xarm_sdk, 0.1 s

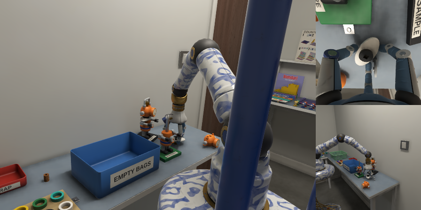R 600 -165 830, -1 -1 -100, 98 -21 0, 55, tips 0 -36 147, 30 18 146, -30 18 147. Base. Camera -282 422 1305, 85 -45 -28, -46 -89 6
arm.set_servo_cartesian([600.0, -164.6, 830.1, -179.8, 0.6, 77.7])
arm.set_gripper_position(327)
arm.move_thumb(0.0, -36.0, 146.6)
arm.move_index(30.2, 17.7, 146.2)
arm.move_middle(-30.1, 17.9, 146.5)
base.move(0.0, 0.0, 0.0)

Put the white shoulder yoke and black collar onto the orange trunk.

arm.set_gripper_position(239)
arm.move_thumb(0.0, -33.5, 145.9)
arm.move_index(28.2, 16.4, 146.3)
arm.move_middle(-28.2, 16.6, 146.3)
base.move(-0.1, 0.0, 0.0)
